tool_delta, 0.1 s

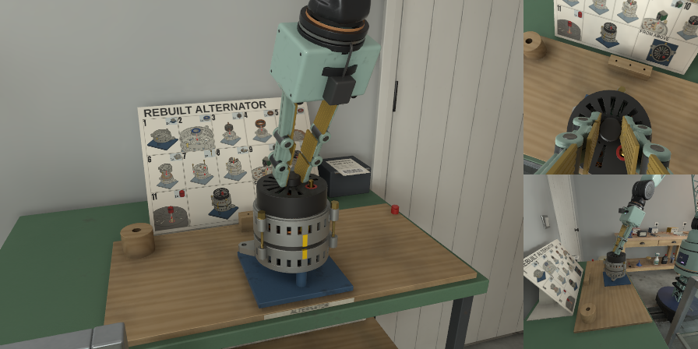R 48 247 671, -17 91 37, 90 0 43, 29. Camera 470, -1 36 93, 100 2 0

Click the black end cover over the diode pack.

R496500509500499499471
